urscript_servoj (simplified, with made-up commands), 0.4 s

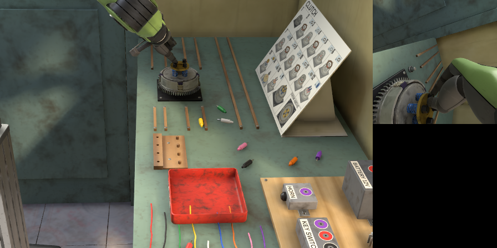R joints -29 51 94 -20 10, 384 -497 108, 25 -55 -80, 93 37 4, 0, tips 17 36 124, 16 57 125, 6 45 63, -10 43 56. Torso joints 917. Base. Camera -1140 -619 814, 85 4 -53, 7 -100 3
servoj([-0.4980, 0.8926, 1.6470, -0.3570, 0.1824])
rq_move(255)
set_thumb([0.017, 0.036, 0.124])
set_index([0.016, 0.057, 0.125])
set_middle([0.006, 0.045, 0.063])
set_ring([-0.010, 0.043, 0.056])
set_torso([0.917])
set_base([0.000, 0.000, 0.0000])

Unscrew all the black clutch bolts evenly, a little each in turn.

servoj([-0.4983, 0.8929, 1.6427, -0.3467, 0.1770])
set_thumb([0.018, 0.042, 0.122])
set_index([0.017, 0.052, 0.123])
set_base([0.000, 0.000, -0.0005])
